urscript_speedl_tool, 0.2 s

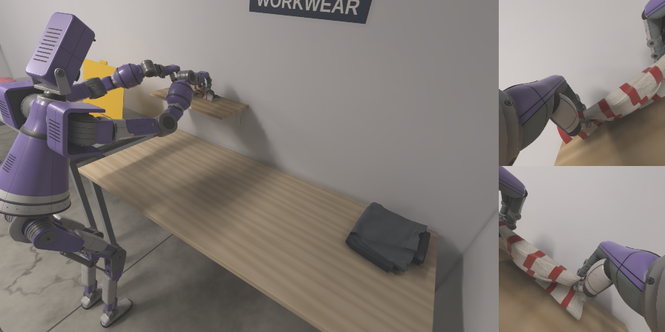R -220 431 1509, 23 80 56, 31 -61 73, 1, tips 16 32 125, 22 48 125, 3 48 126, -12 47 122. L -379 435 1614, 37 79 48, -48 61 -63, 1, tips 16 -26 123, 20 -43 123, 4 -42 123, -13 -46 121. Base. Camera 1639, 4 53 85, 100 -7 0

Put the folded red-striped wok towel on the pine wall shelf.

speedl(in_tool([0.012, -0.043, -0.007, 0.24, 0.01, 0.02]), a=5) # right
rq_move(255) # right
set_thumb([0.000, 0.000, 0.000]) # right
set_index([0.000, 0.000, 0.000]) # right
set_middle([0.000, 0.000, 0.000]) # right
set_ring([0.000, 0.000, 0.000]) # right
speedl(in_tool([0.004, 0.044, -0.009, -0.26, -0.01, 0.00]), a=5) # left
rq_move(255) # left
set_thumb([0.000, 0.000, 0.000]) # left
set_index([0.000, 0.000, 0.000]) # left
set_middle([0.000, 0.000, 0.000]) # left
set_ring([0.000, 0.000, 0.000]) # left
set_base([0.000, 0.000, 0.00])
